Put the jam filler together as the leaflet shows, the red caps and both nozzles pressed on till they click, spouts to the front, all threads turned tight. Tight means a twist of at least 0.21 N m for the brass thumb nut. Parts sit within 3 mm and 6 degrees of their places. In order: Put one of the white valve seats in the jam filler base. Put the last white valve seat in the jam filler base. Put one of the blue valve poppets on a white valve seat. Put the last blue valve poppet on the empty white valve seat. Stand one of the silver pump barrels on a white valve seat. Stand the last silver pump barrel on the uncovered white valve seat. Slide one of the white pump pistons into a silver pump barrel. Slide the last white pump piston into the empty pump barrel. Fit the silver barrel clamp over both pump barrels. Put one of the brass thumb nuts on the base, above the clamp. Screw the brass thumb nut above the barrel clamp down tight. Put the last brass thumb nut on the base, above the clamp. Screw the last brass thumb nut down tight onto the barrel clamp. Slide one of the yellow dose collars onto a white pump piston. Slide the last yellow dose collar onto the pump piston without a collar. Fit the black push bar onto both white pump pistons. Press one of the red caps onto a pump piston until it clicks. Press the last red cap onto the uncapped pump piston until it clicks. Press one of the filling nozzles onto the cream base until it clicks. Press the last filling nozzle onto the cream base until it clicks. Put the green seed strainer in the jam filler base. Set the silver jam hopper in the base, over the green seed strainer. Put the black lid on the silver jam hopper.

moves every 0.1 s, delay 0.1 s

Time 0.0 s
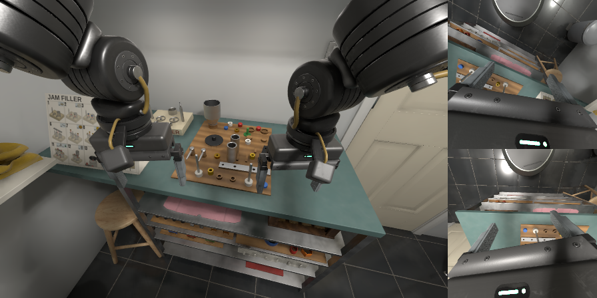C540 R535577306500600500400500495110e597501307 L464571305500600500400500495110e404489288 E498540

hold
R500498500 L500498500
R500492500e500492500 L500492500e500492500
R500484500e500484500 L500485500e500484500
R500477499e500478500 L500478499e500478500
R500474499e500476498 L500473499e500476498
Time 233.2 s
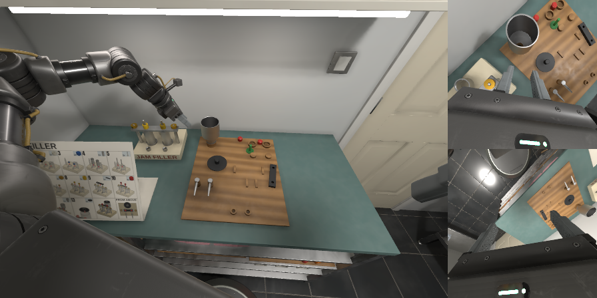C546 R563544264489598516417482553110e629487224 L464613392542587526551501414039e389541334 E521546

L549521482500488499500e535504520
L549521482500488500500
L550521482500487500500
L550521482500487500500
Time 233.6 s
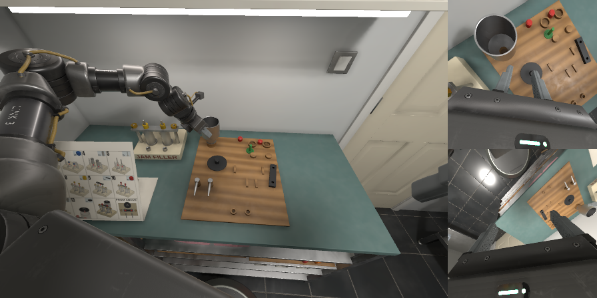C546 R563543264490598516417482553110e629487223 L485621385538587533566500425039e403543343 E521546

L550522482500488500500
L549521482500488500500e561508514
L548521482500487500500e565509510
L548521482500487500500e567509505
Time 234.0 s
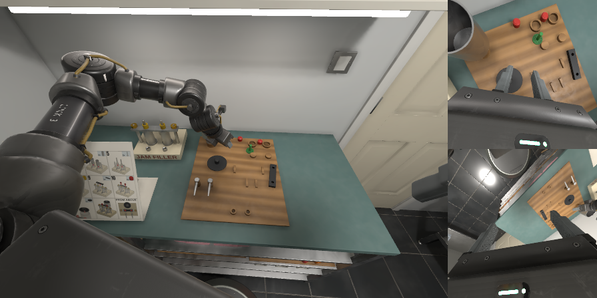C546 R563543264490598516417482553110e629487223 L508631377530587540580500439039e433548351 E521546

L548521482500488500500
L549521481500488500500
L548521481500488500500
L549520481500487500500
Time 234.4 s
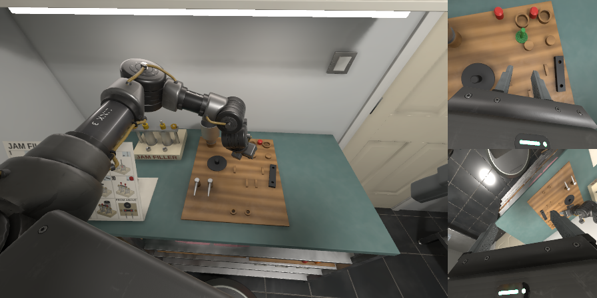C546 R563544264489598516417482553110e629487224 L525639371524587544588500452039e454552351 E521546

L547520482501487500500
L545520482501488500500
L540517485501490500500
L531512488500493500500
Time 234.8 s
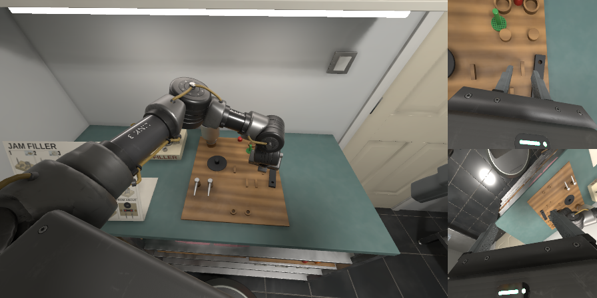C546 R563544264489598516417482553110e629487224 L545648363515587547595500469039e481561343 E521546

L521509491500495500500
L510504497
L503502499
hold
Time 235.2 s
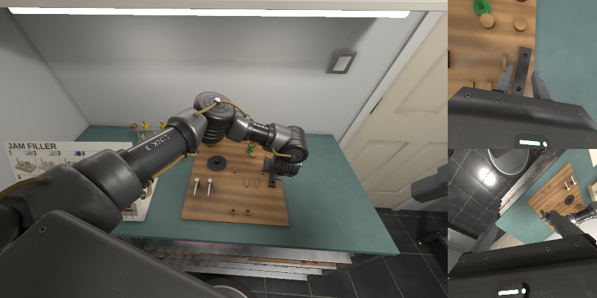C546 R563544264489598516417482553110e629487224 L554652360511587549597500477039e493565337 E521546

hold
hold
L500508500500499500500
L500516499
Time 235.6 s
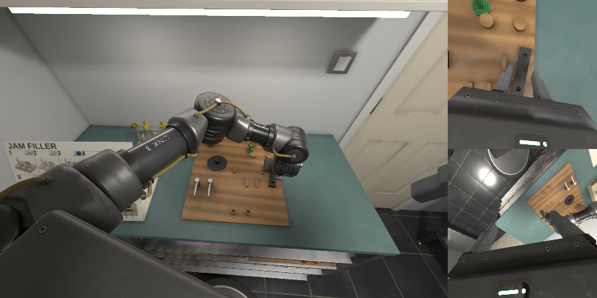C546 R563544264489598516417482553110e629487224 L555652359512587549597500476039e493566336 E521546

L500519499
L500516500
L500510500
hold
